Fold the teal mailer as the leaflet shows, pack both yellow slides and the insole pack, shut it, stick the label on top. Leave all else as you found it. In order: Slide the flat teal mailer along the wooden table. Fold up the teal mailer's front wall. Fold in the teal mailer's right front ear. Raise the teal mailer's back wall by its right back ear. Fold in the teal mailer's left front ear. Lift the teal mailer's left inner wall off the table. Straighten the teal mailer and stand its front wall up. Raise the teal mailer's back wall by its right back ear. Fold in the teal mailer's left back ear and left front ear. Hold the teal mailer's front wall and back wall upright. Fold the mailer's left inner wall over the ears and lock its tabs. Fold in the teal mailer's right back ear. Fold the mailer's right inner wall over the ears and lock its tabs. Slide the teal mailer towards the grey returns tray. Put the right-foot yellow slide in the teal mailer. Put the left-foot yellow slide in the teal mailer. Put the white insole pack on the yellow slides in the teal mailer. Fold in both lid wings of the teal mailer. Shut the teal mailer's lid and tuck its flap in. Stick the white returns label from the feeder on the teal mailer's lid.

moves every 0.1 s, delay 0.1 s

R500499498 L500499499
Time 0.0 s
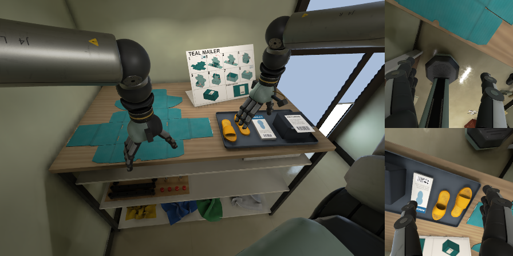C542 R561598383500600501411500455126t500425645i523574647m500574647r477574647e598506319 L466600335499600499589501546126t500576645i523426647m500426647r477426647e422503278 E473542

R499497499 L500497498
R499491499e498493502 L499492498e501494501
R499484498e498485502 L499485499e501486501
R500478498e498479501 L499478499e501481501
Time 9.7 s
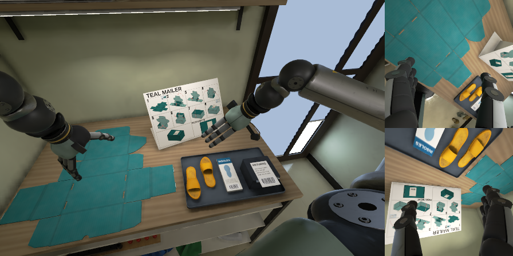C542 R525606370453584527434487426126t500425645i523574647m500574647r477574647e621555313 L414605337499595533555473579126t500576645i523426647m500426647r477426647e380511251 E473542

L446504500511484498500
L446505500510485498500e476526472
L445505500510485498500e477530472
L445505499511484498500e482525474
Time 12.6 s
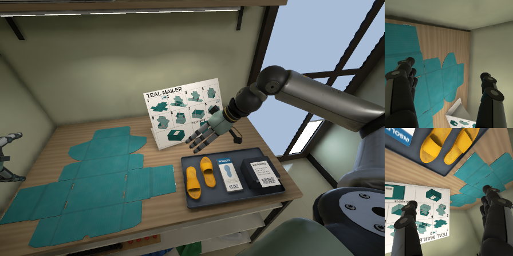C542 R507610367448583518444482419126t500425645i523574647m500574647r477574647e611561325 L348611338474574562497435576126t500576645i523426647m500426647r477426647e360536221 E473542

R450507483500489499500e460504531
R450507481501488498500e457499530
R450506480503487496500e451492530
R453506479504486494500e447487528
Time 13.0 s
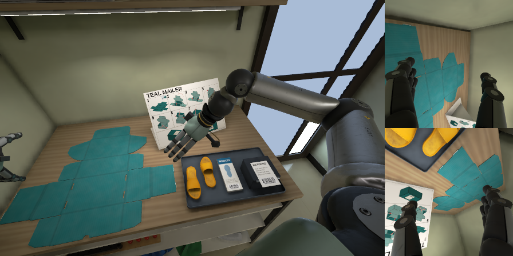C542 R486614360447584508457482411126t500425645i523574647m500574647r477574647e595563337 L348611338474574562497435576126t500576645i523426647m500426647r477426647e360536220 E473542

R457506479506486493500e446483524
R461506480508487491500e444478520
R466505483510487490500e444472515 Le500500503
R472505488512488489500e445468510
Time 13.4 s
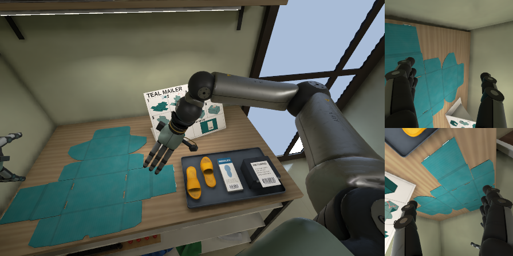C542 R467617351455589506475494403126t500425645i523574647m500574647r477574647e572556347 L348611338474574562497435576126t500576645i523426647m500426647r477426647e360536220 E473542

R479504493514489489500e448466504 Le501498503
R484503498515490488500e449464499
R489501503515491488500e451464494
R492498508516493489500e455465490
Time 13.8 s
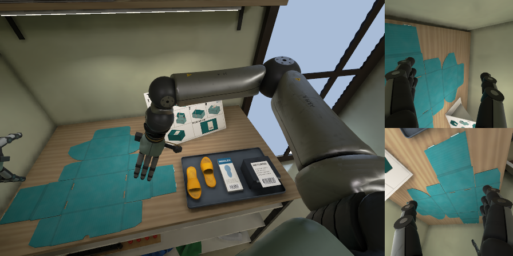C542 R457620348469594517493516402126t500425645i523574647m500574647r477574647e550541350 L348611338474574562497435576126t500576645i523426647m500426647r477426647e361535220 E473542

R495495512516494490500e460466487
R498493515516495490500e465470486
R500491516515496491500e471475486
R501491515513497493500e475479486
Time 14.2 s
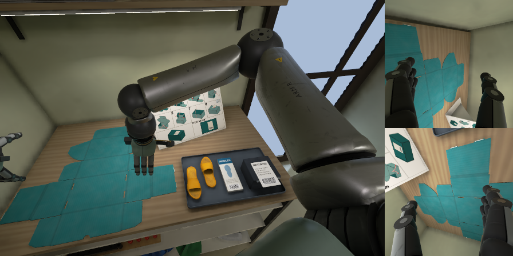C542 R454618354482591537507539408126t500425645i523574647m500574647r477574647e533526344 L348611338474574562497435576126t500576645i523426647m500426647r477426647e361535220 E473542

R502491514511497494500e479482486
R502491512509498495500e483486488
R502492509507499497500e488491492
R502494505504499498500e492495495
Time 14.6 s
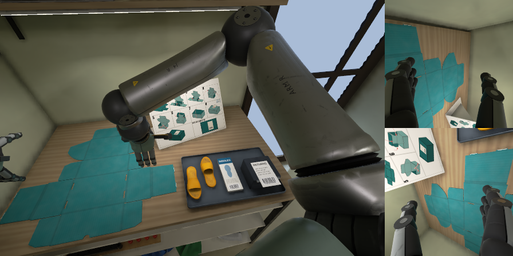C542 R454614360488585551515553416126t500425645i523574647m500574647r477574647e524517339 L348611338474574562497435576126t500576645i523426647m500426647r477426647e361535221 E473542

R502498502502500499500
hold
R501499499
hold
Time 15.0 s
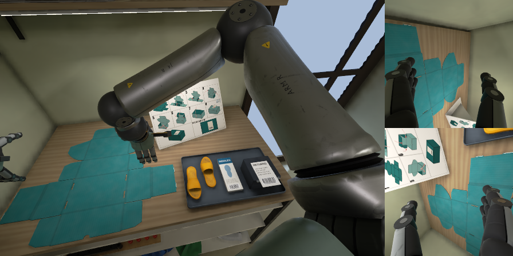C542 R454613362490583555516556419126t500425645i523574647m500574647r477574647e523516337 L348611338474574562497435576126t500576645i523426647m500426647r477426647e361535221 E473542

hold
hold
R502499500
R503499501
hold
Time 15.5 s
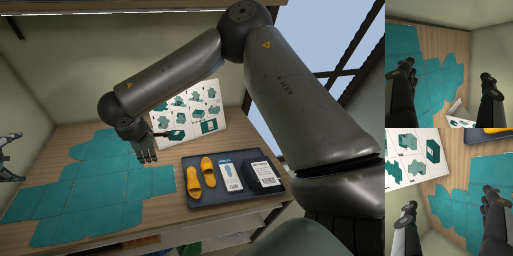C542 R454613362490583555516556419126t500425645i523574647m500574647r477574647e523516337 L348611338474574562497435576126t500576645i523426647m500426647r477426647e361535221 E473542

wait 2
Ri500501500m500501500r500501500
Rt500494497i500507497m500507497r500507497
R502500499t500484490i500516491m500516491r500516491
Rt500477483i500522487m500522487r500522487
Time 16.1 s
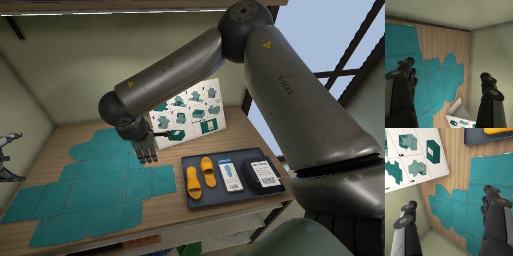C542 R454613362490583555516556419126t500423644i523577646m500577646r477577646e523516337 L348611338474574562497435576126t500576645i523426647m500426647r477426647e361535221 E473542

Rt500477482i500521486m500521486r500521486
Ri500516488m500516488r500516488
hold
Ri500504496m500504496r500504496
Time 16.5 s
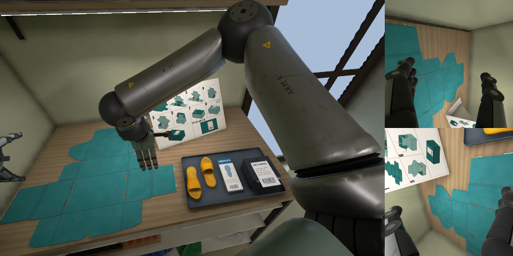C542 R454613362490583555516556419126t500400628i523600631m500600631r477600631e523516337 L348611338474574562497435576126t500576645i523426647m500426647r477426647e361535221 E473542

hold
Lt500501500i500499500m500499500r500499500
Lt500506497i500494497m500494497r500494497
Lt500515490i500484491m500484491r500484491
Lt500523483i500477485m500477485r500477485
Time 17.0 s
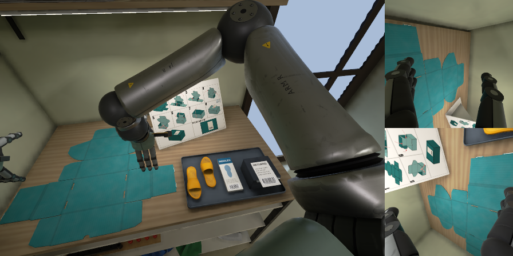C542 R454613362490583555516556419126t500398625i523601629m500601629r477601629e523516337 L348611338474574562497435576126t500578644i523423645m500423645r477423645e361535221 E473542

Lt500523482i500479486m500479486r500479486
Li500485489m500485489r500485489
Lt500509492i500492494m500492494r500492494
hold
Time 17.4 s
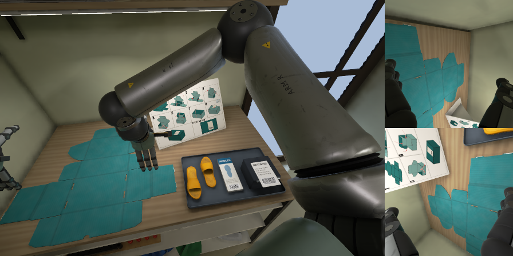C542 R454613362490583555516556419126t500398625i523601629m500601629r477601629e523516337 L348611338474574562497435576126t500600627i523400631m500400631r477400631e361535221 E473542

hold
E504502
E524509
E554521
E585533
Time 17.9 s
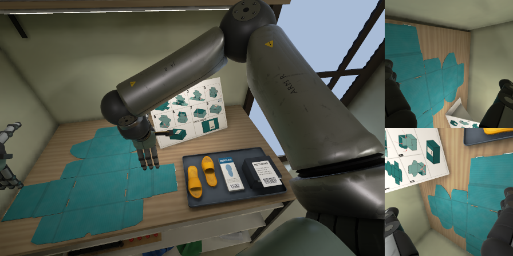C543 R457613363491583555514556418126t500398625i523601629m500601629r477601629e526516337 L351611342476574563499435576126t500602625i523398629m500398629r477398629e361535224 E475542

E602539
E600538
E577530
hold
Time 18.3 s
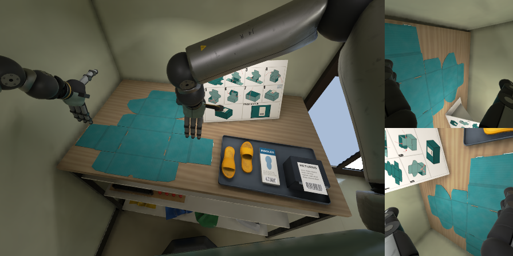C551 R509611371512583554482556419126t500398625i523601629m500601629r477601629e563513321 L402608392502574567527435571126t500602625i523398629m500398629r477398629e367533279 E497551

R501499499
hold
hold
hold
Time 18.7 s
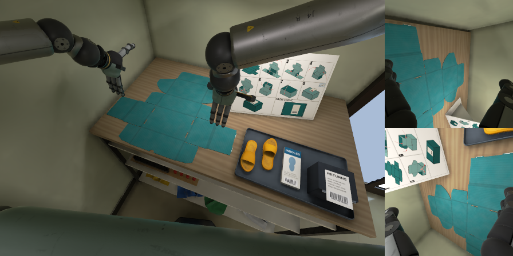C555 R530610369521583552470556423126t500398625i523601629m500601629r477601629e575513311 L427607405512574566538435566126t500602625i523398629m500398629r477398629e375532299 E506554

hold
hold
R503507506t500504503i500496502m500496502r500496502 L502507506t500496503i500503502m500503502r500503502
R506515513t500507507i500492505m500492505r500492505 L502515514t500493506i500507504m500507504r500507504
R507519516t500510509i500490506m500490506r500490506 L503519518t500489509i500511506m500511506r500511506
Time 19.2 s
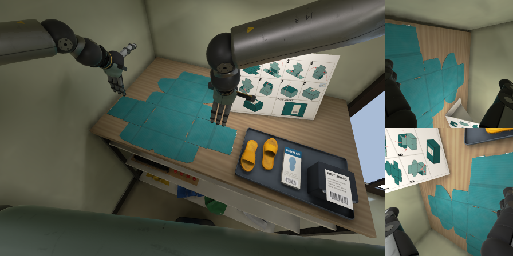C555 R531612372521583552470556423126t500399626i523598631m500598631r477598631e575513312 L428610408512574566538435566126t500601626i523400630m500400630r477400630e376532301 E506554

R507518516t500512510i500489507m500489507r500489507 L503518517t500489509i500512507m500512507r500512507
R506518514t500513510i500488508m500488508r500488508 L503517516500500500500t500489509i500512508m500512508r500512508
R506517514t500513509i500489508m500489508r500489508 L502517515t500489508i500511508m500511508r500511508e513516516
R507517515t500513508i500489507m500489507r500489507 L502517516t500489508i500511508m500511508r500511508
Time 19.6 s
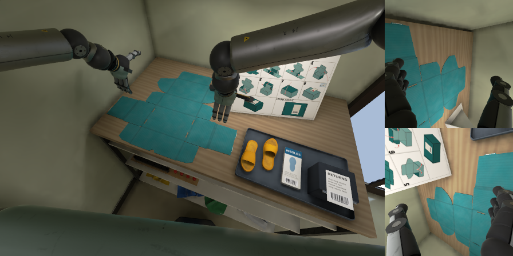C555 R533620378521583552470556423126t500411637i523586639m500586639r477586639e575520314 L429618416512574566538435566126t500590636i523413638m500413638r477413638e381535307 E506554

R506517515501499501500t500507504i500495503m500495503r500495503 L502518516t500488507i500511507m500511507r500511507
R506517515t500508504i500497501m500497501r500497501 L502518516500500500500t500498502i500502501m500502501r500502501
R507518515t500499500i500499501m500499501r500499501 L503518516t500489505i500506503m500506503r500506503
R506517515t500502501i500496502m500496502r500496502 L503517516t500499501i500503502m500503502r500503502
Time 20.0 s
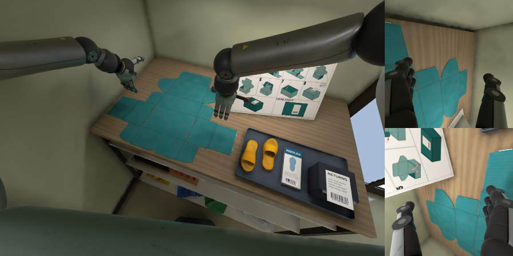C555 R536628386520583552470556423126t500421642i523579644m500579644r477579644e575526316 L429627423512575566538435566126t500581642i523422645m500422645r477422645e387541313 E506554

R506517515t500502501e500525506 L502517516t500496502i500504502m500504502r500504502
R506518515t500502501i500499500m500499500r500499500 L501518516t500501500i500501501m500501501r500501501
R506517514t500510504i500495502m500495502r500495502 L502517515t500490504i500507502m500507502r500507502
R504509508t500499500i500501500m500501500r500501500 L502509508t500499500i500501500m500501500r500501500
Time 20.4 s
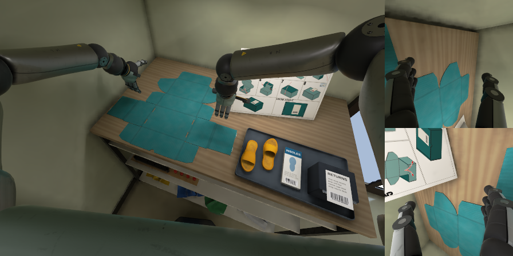C555 R538636393520583552470556423126t500422643i523576645m500576645r477576645e575535318 L430635431512575566538436566126t500578644i523425647m500425647r477425647e394547318 E506554

Rt500502501i500498501m500498501r500498501 Lt500499501
Rt500499500 L500498498i500497499m500497499r500497499
Ri500499501m500499501r500499501 Lt500501500
R501501499 L501501499
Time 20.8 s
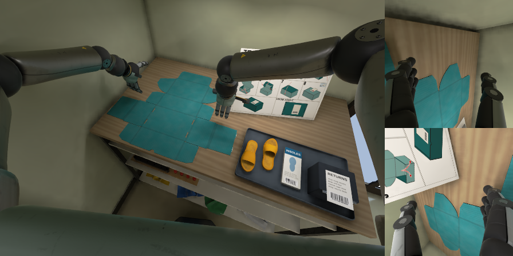C555 R538638394520583552470556423126t500424645i523574646m500574646r477574646e574537319 L430637432512574566538435566126t500576645i523427647m500427647r477427647e397549320 E506554

R499511498 L501511497
R497520496 L502521494500499501500
R498518496 L502520494
R500510497e500513501 L501512496500500500500
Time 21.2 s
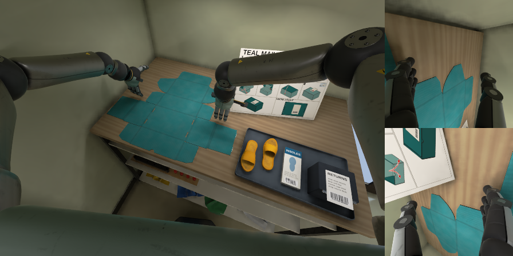C555 R537644393520583552470556423126t500424645i523574647m500574647r477574647e573540319 L430643431511575566538436567126t500576645i523426646m500426646r477426646e397552320 E506554

R501503498 L501504497
hold
hold
hold
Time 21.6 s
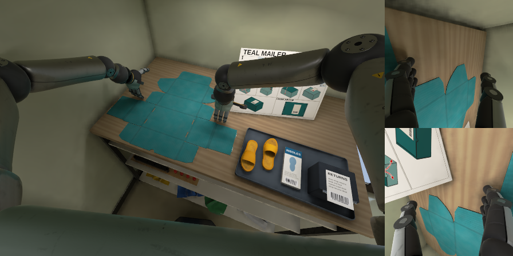C555 R537645393520583552470556423126t500424645i523574647m500574647r477574647e573543320 L430645431511575566538436567126t500576645i523426646m500426646r477426646e397554320 E506554

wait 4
L501498499
hold
L501498499
hold
R501501498 L501499498
R501503498 L501502498
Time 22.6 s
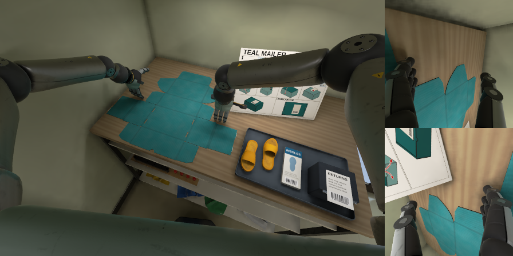C555 R537645393520583552470556423126t500424645i523574647m500574647r477574647e573543319 L430645431511575566538436567126t500576645i523426646m500426646r477426646e398554320 E506554

R501505498 L501505499
R501505498 L501506499
R502506498 L501507499
R502507498 L501507499
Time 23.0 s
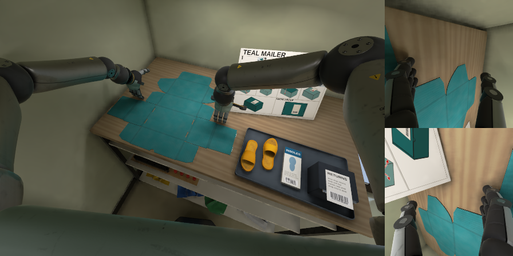C555 R537646394520583552470556423126t500424645i523573647m500573647r477573647e573544320 L430646431511575566538436567126t500576645i523426646m500426646r477427647e398554322 E506554

hold
Ri500502499m500502499r500502499
Lr500497499
hold
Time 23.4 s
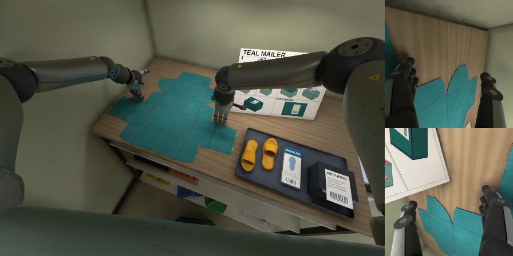C554 R538647394519584551469555422126t500424645i523572647m500572647r477572647e573544321 L430646431511575565538437567126t500576645i523426646m500426646r477428647e399555322 E506554

Ri500503498m500503498r500503498
R499506497501498499500i500504498m500504498r500504498 L498507494500498500500r500496499
R496506494501496499500 L492508484498496501500
R492505490501495499500 L488507475496494502500r500493498
R490505487501494499500i500506498m500506498r500506498 L485506471495494502500r500487495
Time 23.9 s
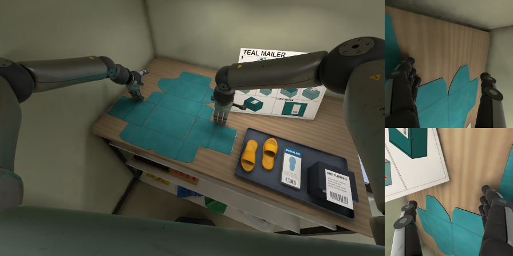C555 R537647393518584551471555421126t500424645i523571647m500571647r477571647e574544320 L429647429509577563537438570126t500576645i523426646m500426646r477435650e398554321 E506554

R489505487501494499500m500507498r500507498 L484506471495494502500r500484494
R490505488501494500500i500507498m500507498r500508497 L483506471495494502500r500483493
R490506489500494500500m500507498r500508497 L484506471494493502500r500482492
R490506490500495500500m500507497r500508497 L484506472494493502500m500498499r500482492
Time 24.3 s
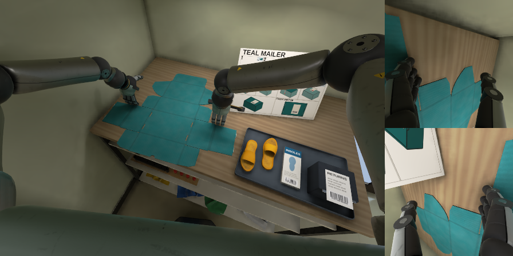C555 R532647389514584553478555419126t500424645i523573647m500572647r477572647e575543320 L423648418502581558531444577126t500576645i523426646m500427647r477433649e391551317 E506554

R490507490501494500500i500506498m500507497 L484506472493493502500r500482492
R490507491501494500500r500507497 L483506472493493502500
R489507491501495500500m500507497 L484505472494493502500r500486494
R488507490501495500500r500508497 L485504472494494502500
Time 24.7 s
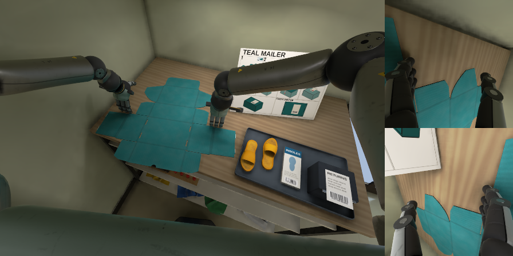C555 R529647387510584553485554417126t500424645i523573647m500573647r477573647e575542320 L416649407495587550524453585126t500576645i523426646m500426646r477423645e386549314 E506554

R488506490501494500500i500506497r500508497 L485503473494494502500m500501500r500493496
R488506490502494500500 L485502473494493501500r500498498
R489506490502495501500 L486502473494493501500r500501500
R489507490501495501500 L487502473494493501500r500505502
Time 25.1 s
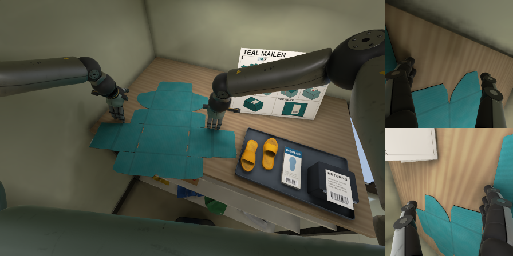C555 R524647384506584554493554416126t500424645i523576646m500575646r477573647e575541319 L410650395489591541516461591126t500576645i523426646m500426646r477416642e383548310 E506554

R492507492501496500500i500502499m500504498r500508496 L491502479495495501500r500507504
R495507494 L496501490r500508504
Ri500501499 Lr500506503
Rm500504498r500509496
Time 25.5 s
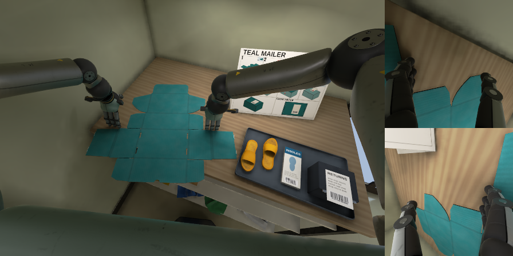C555 R521647382503584554497554416126t500424645i523576646m500575646r477573647e575541320 L406651387485593534510467594126t500576645i523426646m500427646r477422645e380548308 E506554

Ri500500499 Lr500503501
R500501497t500503500i500496501m500498500r500500499 L502490500r500503501
R501492497t500507500i500492501m500493500r500495499 L504474501
R504482499t500510500i500491501m500489501r500490500 L512467501r500501500
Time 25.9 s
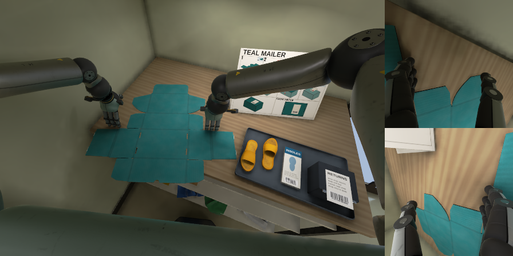C555 R521647382502585553497553415126t500425645i523576645m500576646r477574647e575540319 L406650387485593534510467594126t500576645i523426646m500427646r477426646e380547307 E506554

R505476500t500511500i500489501m500489501r500488500 L524472499
R506475500t500510499i500490500m500494500r500494500 L535481496r500499500e517489515
R506477501t500507500i500494500m500495500r500495500 L541486496
R504482502t500499500i500495500m500495500r500496500 L533490497
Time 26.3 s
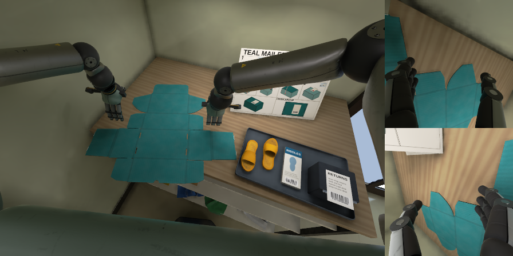C555 R523638382502584555497555416109t500437645i523563647m500563647r477562647e578535318 L415639387485593534510467594126t500576645i523426646m500427646r477427647e383542309 E506554

R501492499t500498500m500496500 L515495498
R500497498t500500499r500498500 L503498499
Rt500503499
Rt500502500i500498500m500498500r500498500
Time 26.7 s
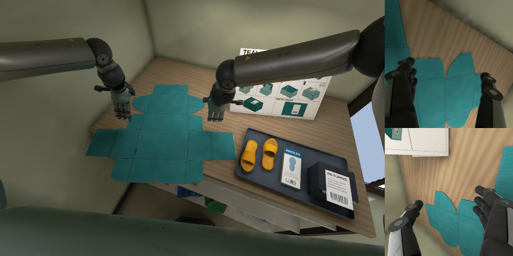C555 R523634382502584555497555416104t500437645i523559646m500559647r477558647e579532317 L423637386485593534510467594126t500576645i523426646m500427646r477426647e386541312 E506554

Rt500505502i500496501m500496501r500496501
Rt500500501i500499500m500499500r500499500
R502500500t500501500i500501500r500501500
Rm500502500
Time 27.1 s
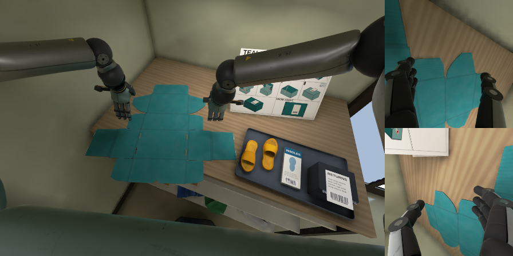C555 R523634382502584555497555416098t500441646i523556647m500556647r477556647e579532317 L423637386485593534510467594126t500576645i523426646m500427646r477426647e387541313 E506554

Ri500501500
Rm500501500
hold
B500499501
B499495509
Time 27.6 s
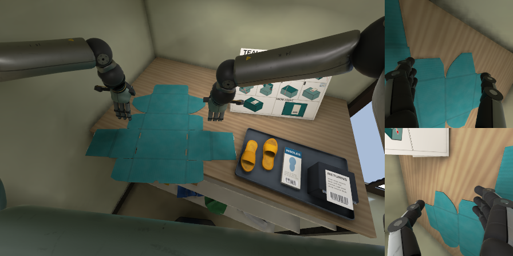C555 R523634383503584555497555416100t500441645i523558647m500558647r477558647e579533317 L423637386485593534510467594126t500576645i523426646m500427646r477426647e387541313 E506554

B496488523
B493480540
B492473553
B491469562
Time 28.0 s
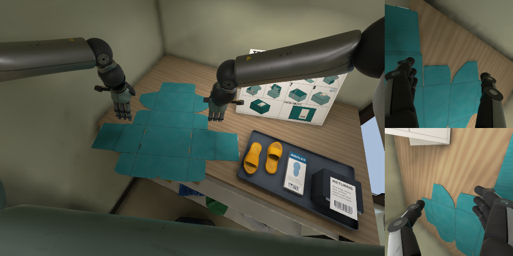C555 R524634382503584555497555416100t500441645i523558647m500558647r477558647e580532315 L423637386485593534510467594126t500576645i523426646m500427646r477426647e388541315 E506554

B490467567
B490466568
L500500499 B491469562
B492474553
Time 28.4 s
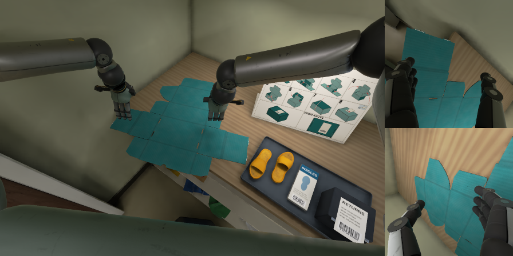C555 R524634383503584555497555416100t500441645i523558647m500558647r477558647e580533316 L423637386485593534510467594126t500576645i523426646m500427646r477426647e387541316 E506554

B494480540
B496488524
hold
hold
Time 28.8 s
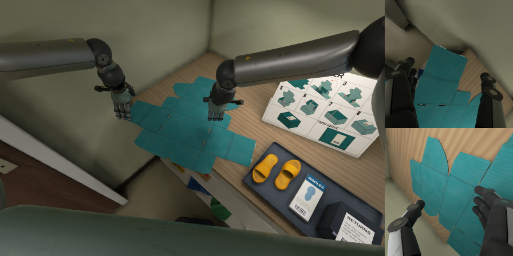C555 R523634383502584555497555416100t500441645i523558647m500558647r477558647e578533318 L423637386485593534510467594126t500576645i523426646m500427646r477426647e386541313 E506554

hold
hold
hold
hold
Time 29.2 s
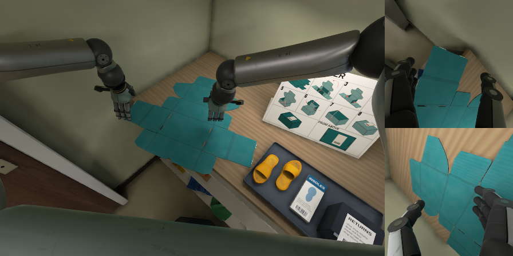C555 R523634382503584555497555416100t500441645i523558647m500558647r477558647e579533317 L423637386485593534510467594126t500576645i523426646m500427646r477426647e387541312 E506554

hold
hold
hold
hold
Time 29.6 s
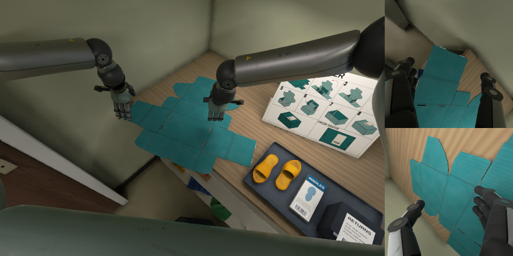C555 R523634383503584555497555416100t500441645i523558647m500558647r477558647e579533317 L423637386485593534510467594126t500576645i523426646m500427646r477426647e386541313 E506554

R497502495497504506500t500503500i500497500m500498500r500497500 L509498485507503497500
R492506491493507512500t500506500i500494500m500494500r500494500 L517497470513507495500
R490507489491508514500t500510500i500491500m500491500r500491500 L520496463516508494500
R490507490492508514500t500510500i500489500m500489500r500489500 L520496464516508493500
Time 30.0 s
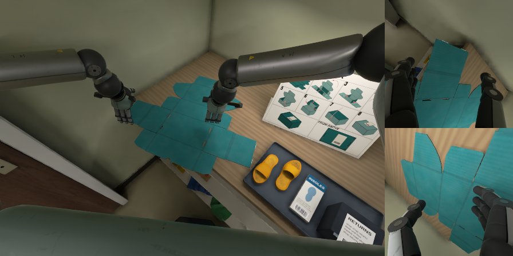C555 R521636380497587549486548414094t500444645i523554647m500555647r477554647e581534317 L428636378492589546514456588126t500576645i523426646m500427646r477426647e380542306 E506554

R491508491492509514500t500508500i500488500m500489500r500488500 L520497465515508493500
R491509491491509514500t500506500i500488500m500488500r500489500 L520498466515508493500
R490508491491508514500t500505500i500495500m500495500r500495500 L521498466515508493500
R491508490492508514500t500506500i500495500m500495500r500496500 L520498466515508493500
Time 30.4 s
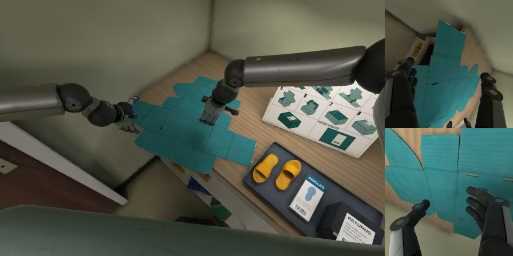C555 R516640377484591538466531411072t500452645i523541647m500542647r477541647e586540316 L437635364507576565518435574126t500576645i523426646m500426646r477426647e367548292 E506554

R492506491493507513500t500508500m500497500 L518497469514507494500
R493505492494506511500t500502500i500496500m500496500r500496500 L515497473512507494500e489518469
R494506494494506510500t500499500i500499500m500499500r500499500 L514498476512507495500e493519477
R494506494494506510500t500501500m500499500r500499500 L514499477512506495500e498522487
